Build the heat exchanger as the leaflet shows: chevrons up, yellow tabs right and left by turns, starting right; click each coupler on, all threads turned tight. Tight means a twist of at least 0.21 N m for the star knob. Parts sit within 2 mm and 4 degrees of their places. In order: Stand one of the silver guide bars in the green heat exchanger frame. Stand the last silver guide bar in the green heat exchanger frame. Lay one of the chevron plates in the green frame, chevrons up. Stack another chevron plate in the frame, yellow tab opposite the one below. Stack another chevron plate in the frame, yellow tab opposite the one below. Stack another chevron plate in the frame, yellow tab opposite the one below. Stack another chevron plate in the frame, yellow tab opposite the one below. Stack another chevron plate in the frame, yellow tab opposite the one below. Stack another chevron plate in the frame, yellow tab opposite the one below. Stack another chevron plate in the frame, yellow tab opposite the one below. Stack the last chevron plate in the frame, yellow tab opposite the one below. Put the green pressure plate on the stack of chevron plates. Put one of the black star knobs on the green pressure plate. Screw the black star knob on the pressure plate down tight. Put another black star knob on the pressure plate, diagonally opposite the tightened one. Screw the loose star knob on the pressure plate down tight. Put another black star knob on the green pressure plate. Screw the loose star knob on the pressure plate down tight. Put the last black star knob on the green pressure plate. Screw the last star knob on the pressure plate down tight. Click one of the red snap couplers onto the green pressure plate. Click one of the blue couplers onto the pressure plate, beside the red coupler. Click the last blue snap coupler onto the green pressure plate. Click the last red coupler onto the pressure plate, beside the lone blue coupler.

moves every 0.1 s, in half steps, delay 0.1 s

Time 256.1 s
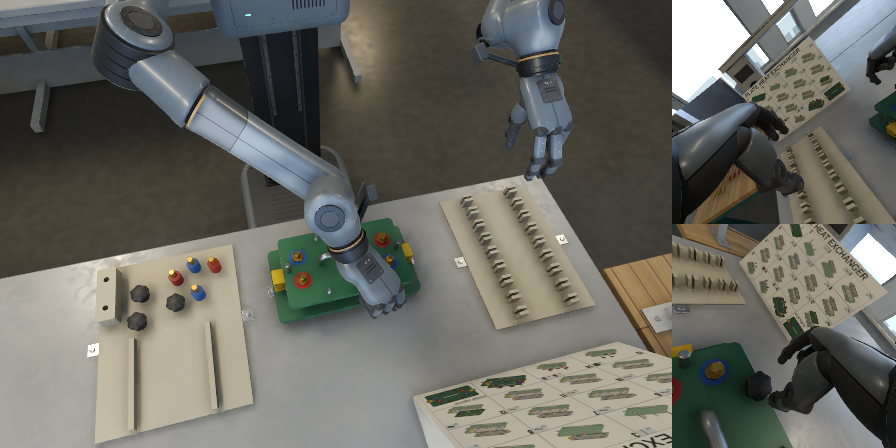C559 R520676318500600500570500428030t514513624i526576625m506543574r487540567e431594377 L584641369504598483476518595067t516495624i527412625m506412625r487460567e596579488

R504500501
Rt502504500 L499500502
R499498504t502504500
R496498515
R502500524t502504500e493488500
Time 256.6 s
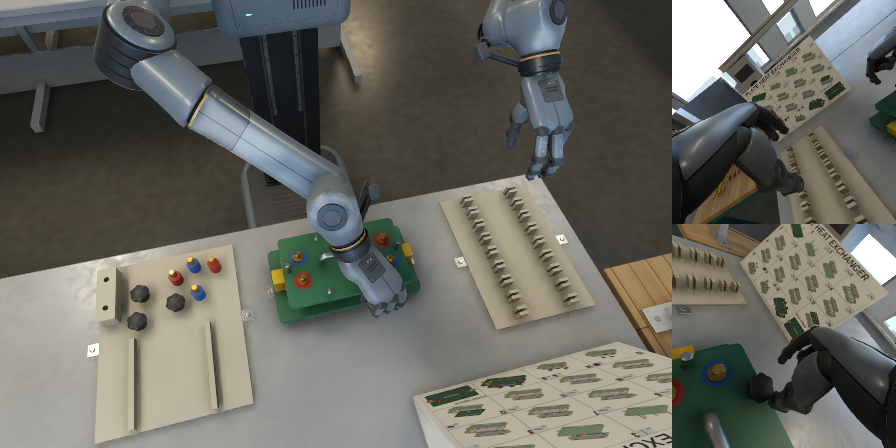C559 R521676318500600500570500428028t516515624i526576625m506543574r487540567e431594377 L585641370504598483476518595067t516495624i527412625m506412625r487460567e596578488

R513500532 L500498500
R531498538
R549500539t507501500
R562500531t510505500 L505502504
R557498510t512513500
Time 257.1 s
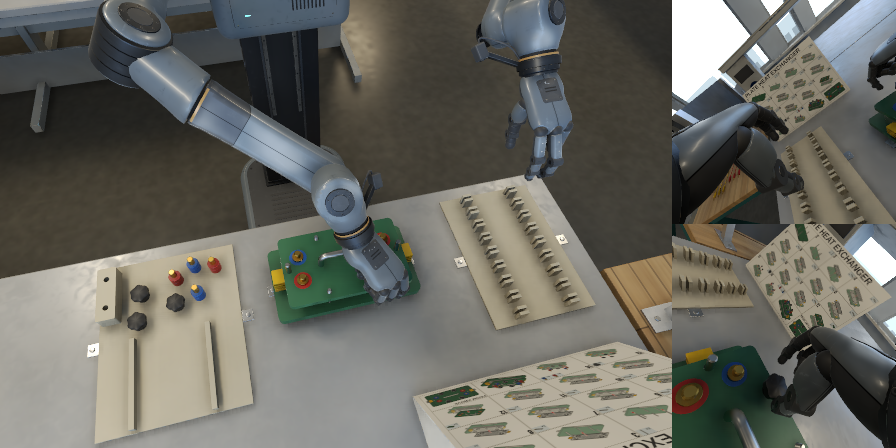C559 R524676325499600500570500428035t510508623i526576625m506543574r487540567e432593377 L584641369504598483476518596067t516495624i527412625m506412625r487460567e596578488

R536500489t506513499
R505502474t500504500
R478500466t496498500 L492496497
R461498466e481496496 L492496497
R454498471e472490494
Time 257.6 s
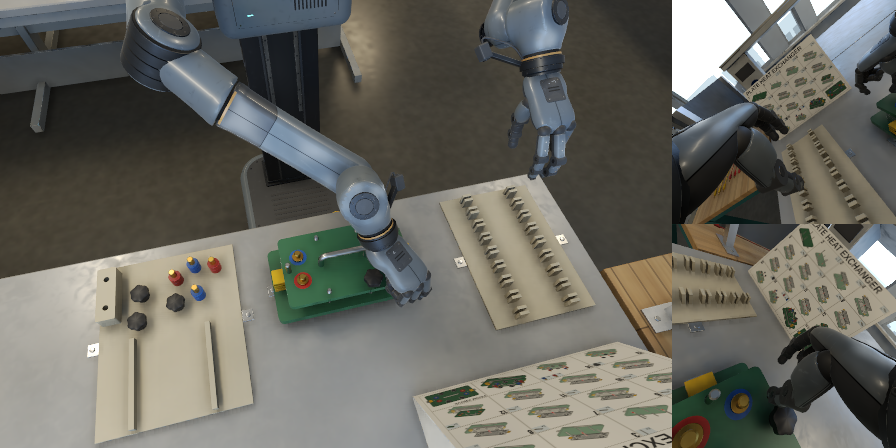C559 R531676322500600500570500429023t520520623i526576625m506543574r487540567e438596378 L585641370504598483475518595067t516495624i527412625m506412625r487460567e596578489

R446500475t493492501e460488493
R448504493t492486502e463490493
R460506513t493482502 L490496500
R486506529t496482501 L494498501
R517500535t500493500 L503500502
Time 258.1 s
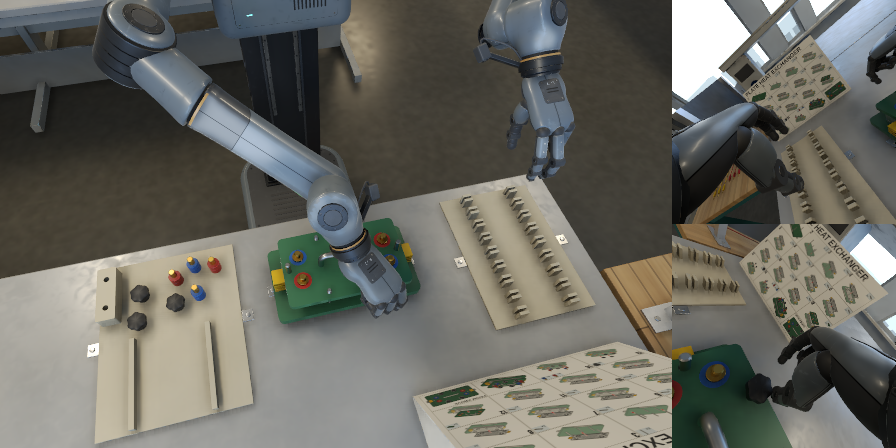C559 R520676319500600500570500428025t515518624i526576625m506543574r487540567e430593377 L584641369504598483476517595067t516495624i527412625m506412625r487460567e596579488

R538500536t502502500 L508502503
R549500531t503506500 L505502504
R552498524t506511500 L502500504
R550498507t508515500
R534498488t506516500
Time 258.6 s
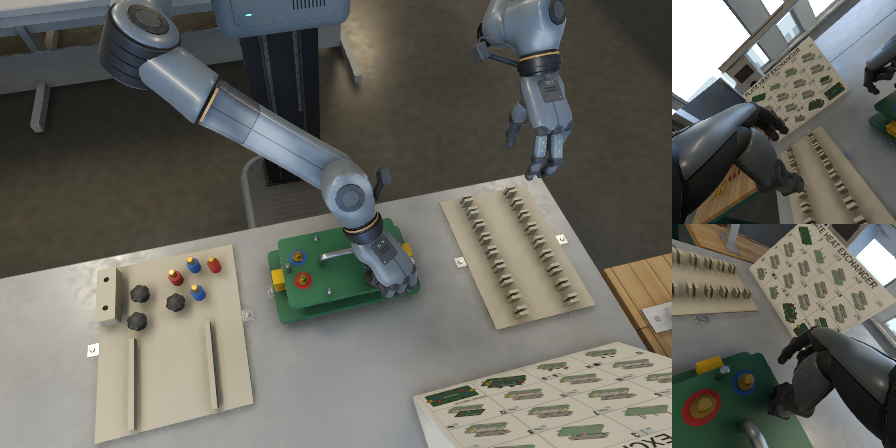C559 R528677327500600500570500428036t513507623i526576625m506543574r487540567e434594377 L584641370504598483476518595067t516495624i527412625m506412625r487460567e596578488

R509502474t501505500e519502504
R482500467t499499500 L497498498
R463498465t498497500 L494496498
R453500470t499497500
R447504478t495494500 L498500499
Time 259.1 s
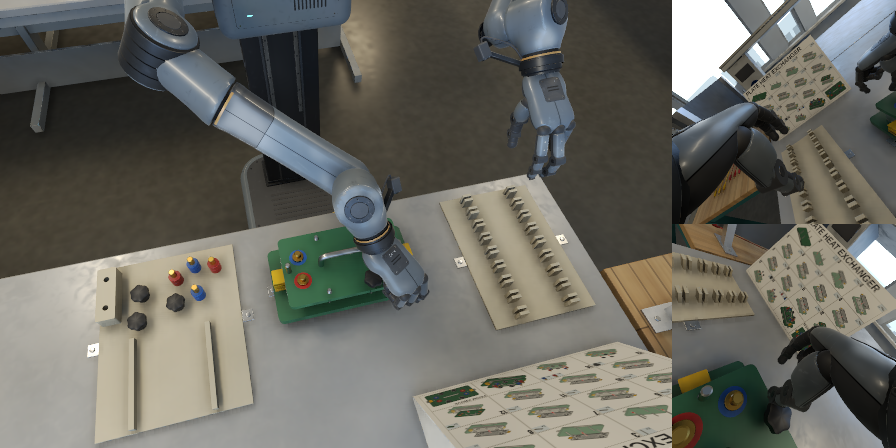C559 R530676321500600500570500429021t521522623i526576625m506543574r487540567e438595378 L585641370504598483476518595067t516495624i527412625m506412625r487460567e596578489

R444506488t492489501 L495500496
R454510505t490483502 L492498494
R473512523t490478503e477488498
R503512540t493474502
R519504544t499483501i500502500 L502500504
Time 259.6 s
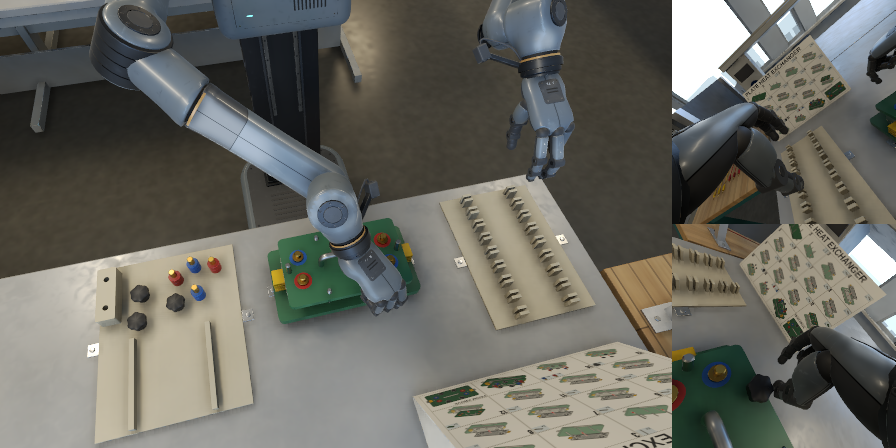C559 R520676319500600500569500428019t515524623i526576625m506543574r487540567e430593376 L584641369504598483476518595067t516495624i527412625m506412625r487460567e596579488

R503496537t503498500 L506502505
R485496524500490500500t504505500i500501500 L506500505
R484498511500470500500t503507500
R493500502502452501500
R500500497502446501500
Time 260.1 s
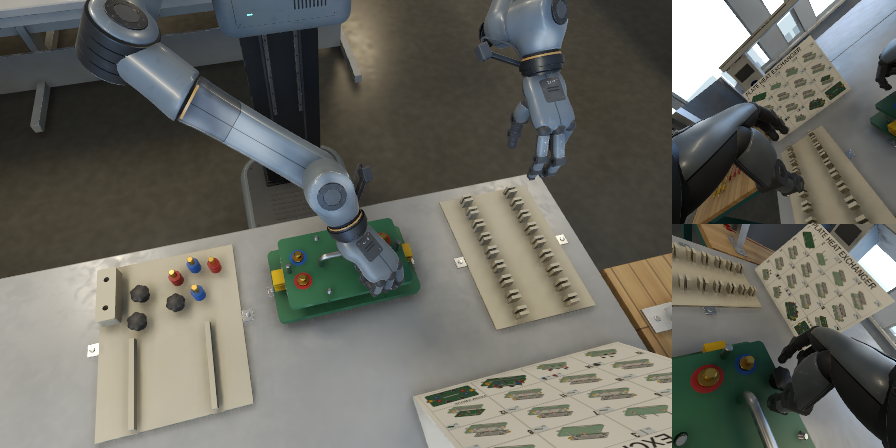C559 R520676328500600499576500436031t516513624i526577625m506543575r487540567e426591376 L585641370504598483476518595067t516495624i527412625m506412625r487460567e596578488

R504500498500448500500 L503502500
R504498501500448500500e487556498
R500500500500444500500e487584500 L496500499
R494502498502434501500
R497500500502436501500 L498498499
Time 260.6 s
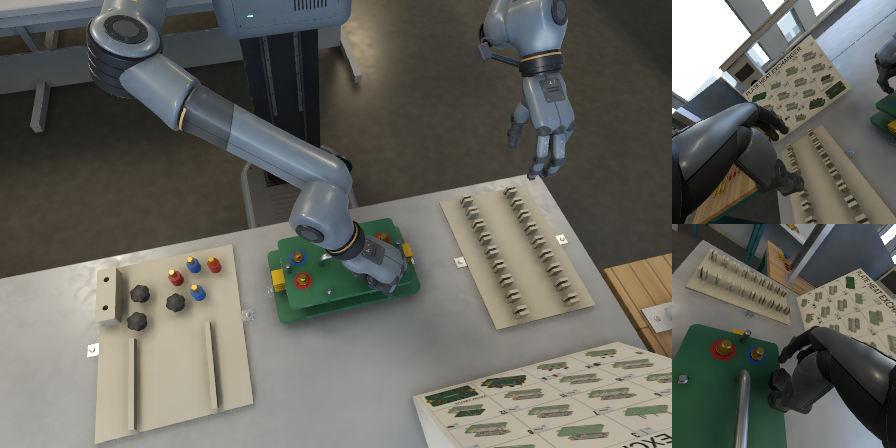C559 R521676327500600499598500480029t516515624i526577625m506543575r487540567e426600376 L585641370504598483476518595067t516495624i527412625m506412625r487460567e596579488

R502502504501460498500
hold
hold
hold
hold
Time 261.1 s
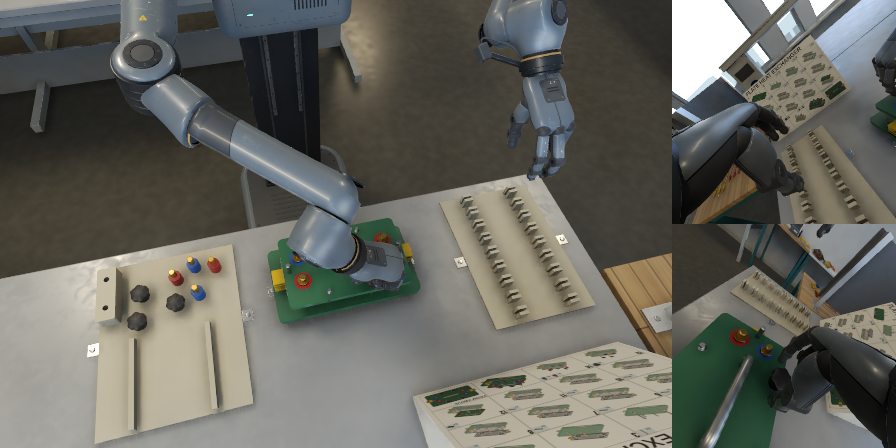C559 R521676327500600500600500510029t516515624i526577625m506543575r487540567e431607377 L585641370504598483476518595067t516495624i527412625m506412625r487460567e596578488

hold
hold
hold
hold
R500498497500502500500
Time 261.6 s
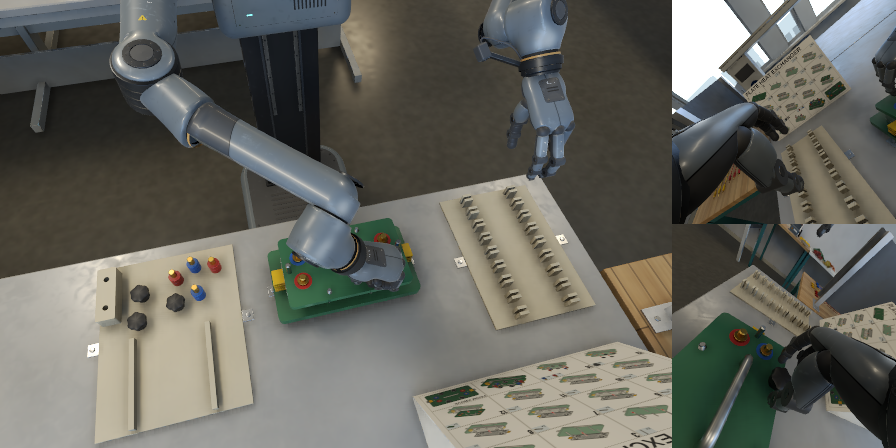C559 R521676327500600500600500510029t516515624i526577625m506543575r487540567e431607377 L585641370504598483476518595067t516495624i527412625m506412625r487460567e596578488

R499498494499500502500
R501500496499482502500
R502498497500460500500
R503500500500450500500e589522528
R502502504500466500500
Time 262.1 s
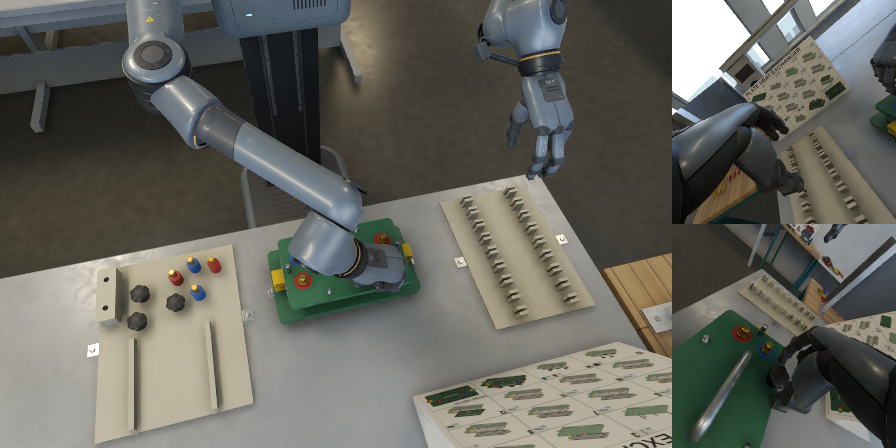C559 R521676326500600499597500523029t516515624i526577625m506543575r487540567e438609379 L585641370504598483476518595067t516495624i527412625m506412625r487460567e596578488

R498504506502486501500
hold
Rt501501500i500498500
Rt501504500i500495500
Rt500504500
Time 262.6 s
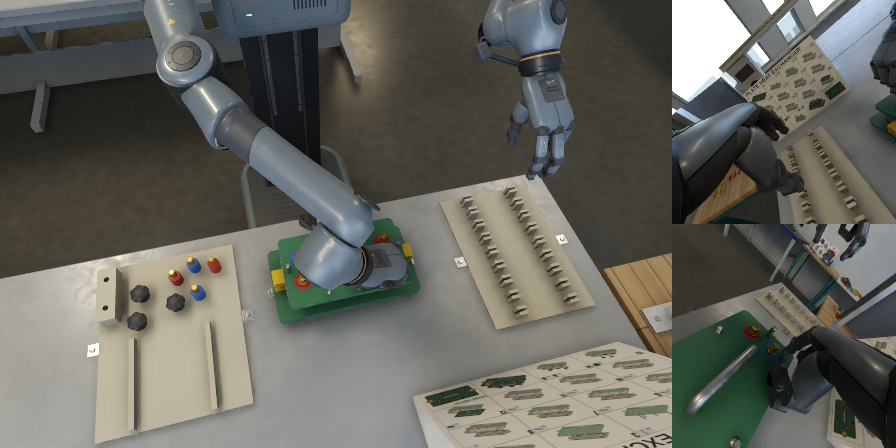C559 R521676327500600500592500538028t516515624i526577625m506543575r487540567e446610382 L585641370504598483476518595067t516495624i527412625m506412625r487460567e596578488

R502500501t500504500i500495500
Rt500504500i500495500
Rt500504500i500495500
Rt500504500i500495500
Rt500505500i500495500
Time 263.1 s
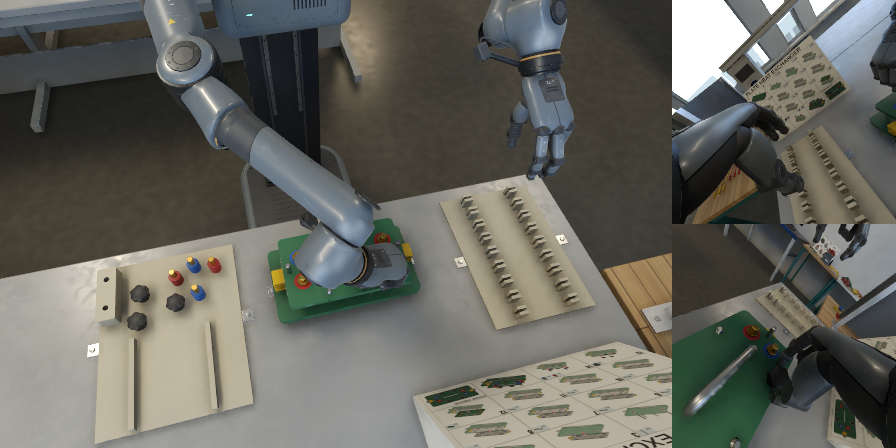C559 R521676327500600500593500538018t517521624i525568625m506543575r487540567e446610382 L585641370504598483476518595067t516495624i527412625m506412625r487460567e596578488

Rt500505500i500495500
Rt500509498i499491497m500500499r500500499
Rt502520495i499481493m500500497r500500497
Rt503530489i498472487
R500500500500502500500i498473488m500500497r500500497
R500498497500520500500t504530489i498471487m500500497r500500497
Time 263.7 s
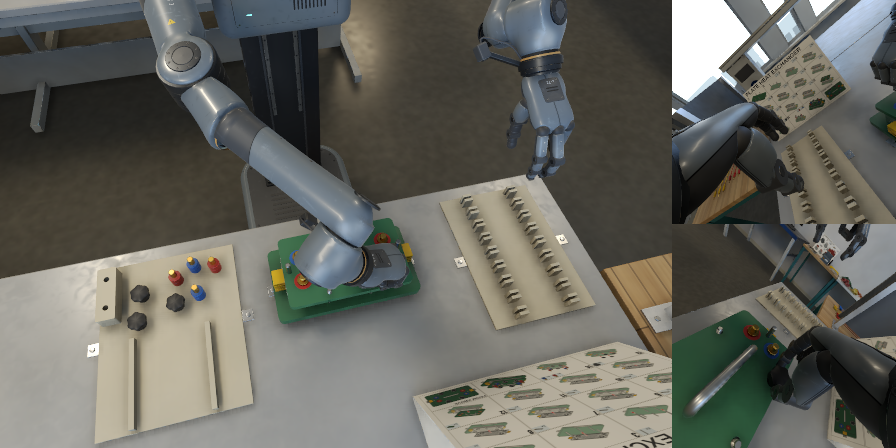C559 R521676327500600500593500538012t516525623i525564625m506544572r487540564e446610382 L585641370504598483476518595067t516495624i527412625m506412625r487460567e596578488

R500498497500540500500t505529490m500500497r500500497
R500498497498550499500m500500497r500500497
R498498496498554499500
R498498496498560499500t509530490m500500497r500501497
R498498496498566499500
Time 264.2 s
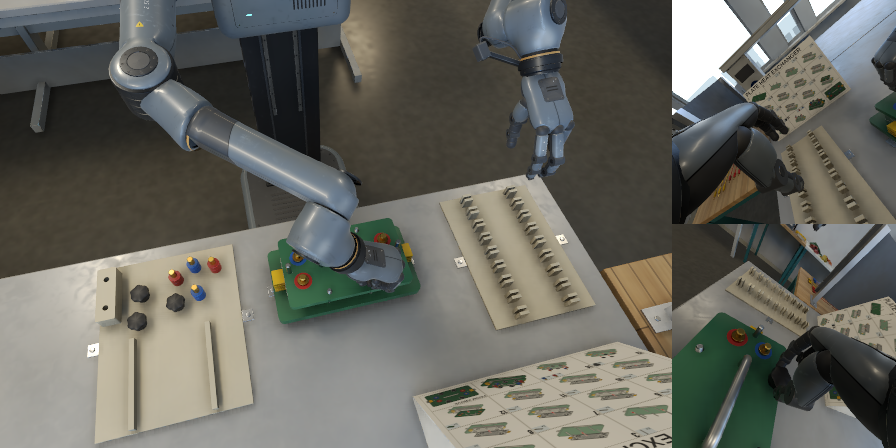C559 R521676327499600500600501500011t512526623i525564624m506544567r487540560e430610378 L585641370504598483476518595067t516495624i527412625m506412625r487460567e596578488

R497500498500570500500t510530490m500500497r500501498
R498500499500570500500
R497500500500572500500
R499498502498574499500t511530490m500501499r500501499
R498498503498580499500
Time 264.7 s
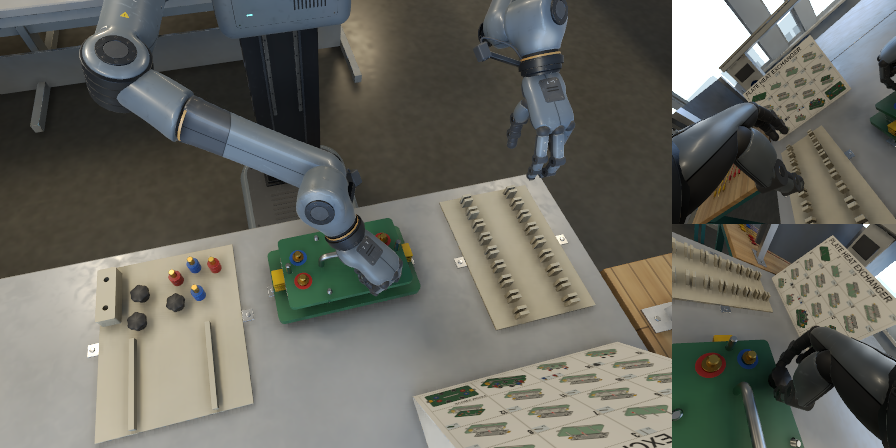C559 R520676327499600500580501440011t511526623i525564624m506544564r487542557e421605376 L585641370504598483476518595067t516495624i527412625m506412625r487460567e596578488

R499498504498596499500
R499498504500608500500t514529490
R498498503499614502500
R499498502500482500500t525528491e488494499
Rt521527493i498474488
